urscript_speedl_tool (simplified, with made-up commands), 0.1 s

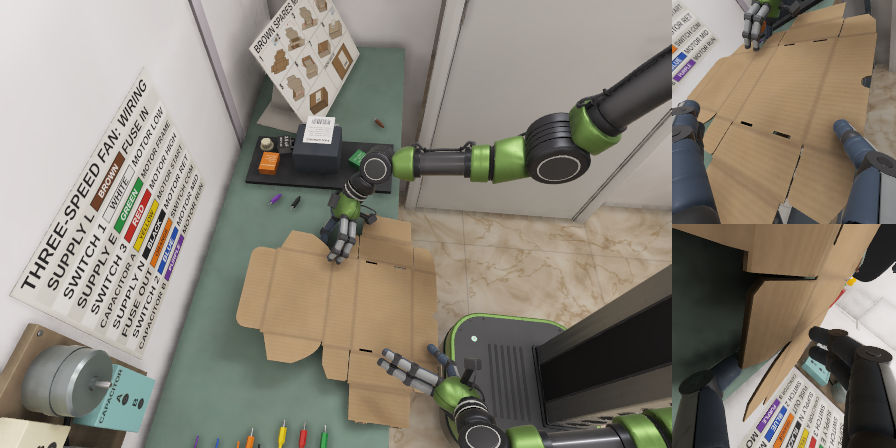R -45 807 419, -37 42 -83, 49 -67 -56, 52, tips 0 -35 146, 12 34 146, -12 34 146. L 131 811 190, -55 37 75, 75 62 23, 126, tips 0 63 145, 12 -90 139, -12 -90 139. Base. Camera 1706, -3 85 53, 100 4 0

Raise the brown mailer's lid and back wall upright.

right: speedl(in_tool([-0.018, 0.071, 0.016, -0.42, -0.09, -0.23]), a=5)
right: rq_move(149)
right: set_thumb([0.000, 0.000, 0.000])
right: set_index([0.000, 0.000, 0.000])
right: set_middle([0.000, 0.000, 0.000])
left: speedl(in_tool([0.042, -0.044, -0.021, -0.03, -0.01, -0.04]), a=5)
left: rq_move(0)
left: set_thumb([0.000, 0.000, 0.000])
left: set_index([0.000, 0.000, 0.000])
left: set_middle([0.000, 0.000, 0.000])
set_base([0.000, 0.000, 0.00])
